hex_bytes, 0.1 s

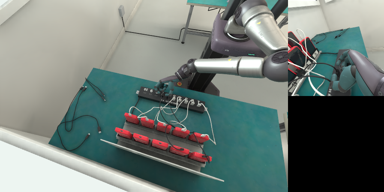R 66 691 353, -30 62 -73, -93 -1 37, 17, tips 17 23 107, 18 67 108, 6 44 74, -10 40 66, -22 40 59. Base. Camera 754, -5 89 45, 100 6 0

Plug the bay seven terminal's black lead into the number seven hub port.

8017FC7F67F980E803EB87F983E8028007E1800800800800800800800800800800800800800
